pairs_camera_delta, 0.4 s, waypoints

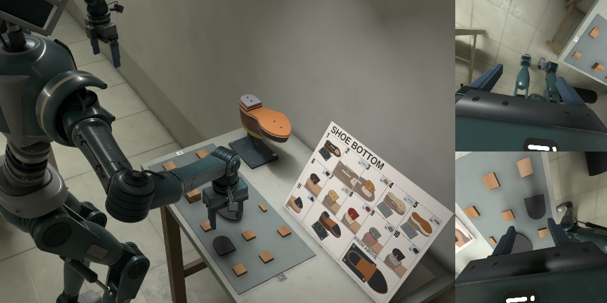R -5 184 1331, 1 77 64, -90 29 -34, 65. L -388 -303 1580, 1 78 63, 68 46 -57, 110. Base. Camera 1077, 0 -78 -63

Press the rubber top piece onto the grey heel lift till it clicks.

R: position x=-5 y=+51 z=+4 rotation rx=-0.2 ry=+0.0 rz=+0.0 | L: position x=+0 y=+0 z=+0 rotation rx=+0.0 ry=+0.0 rz=+0.0 | base forward=+0 left=+0 turn_left=+0.0
